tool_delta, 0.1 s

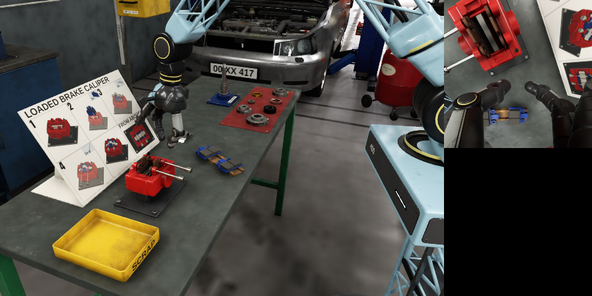R -161 486 937, -12 99 0, -64 -7 76, 25, tips 0 -25 176, 30 122 159, 0 23 178, -30 122 160. Base. Camera 620, 1 48 87, 100 -2 0

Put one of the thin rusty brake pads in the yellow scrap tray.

R546461491501496471499t500500500i500503497m500500500r500504496 B500500500
